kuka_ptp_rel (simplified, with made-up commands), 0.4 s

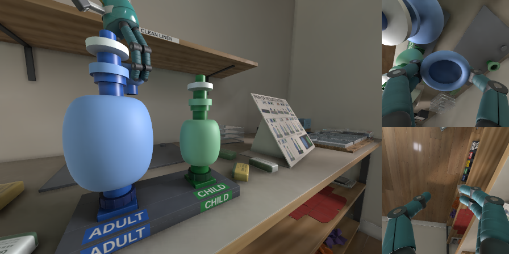R joints 113 101 -79 121 103 -85 -11, 431 -336 126, 0 0 -100, 55 84 0, 56, tips 0 -37 146, 12 36 147, -12 36 147. L joints 139 90 -79 117 -66 95 130, 445 246 272, 14 -4 -99, 32 95 0, 65, tips 0 45 145, 12 -36 147, -12 -38 147. Torso joints 360. Base. Camera 181 24 185, 96 26 -11, 26 -97 0

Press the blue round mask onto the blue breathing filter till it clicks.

R: PTP_REL {A1 0.15, A2 0.06, A3 0.11, A4 0.05, A5 0.09, A6 -0.15, A7 0.04}
R: GRIP(56.4)
L: PTP_REL {A1 8.58, A2 -5.77, A3 4.97, A4 -5.49, A5 8.56, A6 8.26, A7 -5.56}
L: GRIP(50.4)
SET_torso({t1 -0.8})
